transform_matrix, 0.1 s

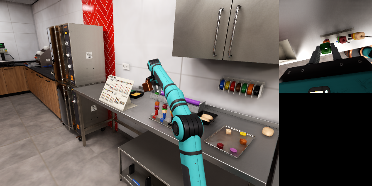R 364 716 237, 24 4 -97, 17 -99 0, 34. Base. Camera -396 -180 602, 52 80 -31, 84 -55 1
matrix: 0.956 0.167 0.241 0.364 0.163 -0.986 0.037 0.716 0.244 0.004 -0.970 0.237; gripper: 0.034
base: 0.000 0.000 0.000

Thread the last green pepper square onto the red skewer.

matrix: 0.956 0.168 0.241 0.364 0.164 -0.986 0.037 0.716 0.244 0.004 -0.970 0.211; gripper: 0.028
